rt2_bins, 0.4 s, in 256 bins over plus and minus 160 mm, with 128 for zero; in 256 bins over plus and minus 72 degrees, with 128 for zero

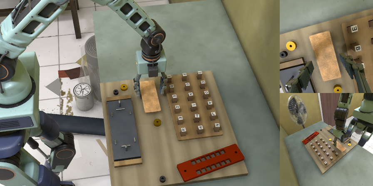R 486 51 69, -1 0 -100, 100 0 -1, 75. Base. Camera 324 -823 1162, 9 62 -78, 99 -15 0

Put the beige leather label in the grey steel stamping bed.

0 128 129 123 128 128 128 117 128 128 128
